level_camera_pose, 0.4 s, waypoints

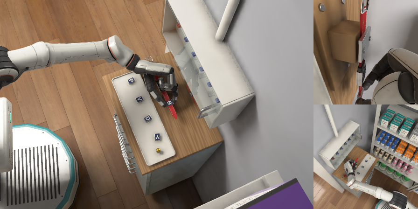R 96 1301 491, 35 50 -79, 92 -3 39, 10, tips 20 45 176, 22 90 178, 9 64 90, -14 61 80, -31 59 73. Base. Camera 1361, 4 94 34, 100 -4 0
R524825373535550421592497539010t500500500i500500500m500500500r500500500l500500500 B500500500

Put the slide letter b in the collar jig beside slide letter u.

R520825383535550421592497539000t501513496i501488496m500500499l501500500
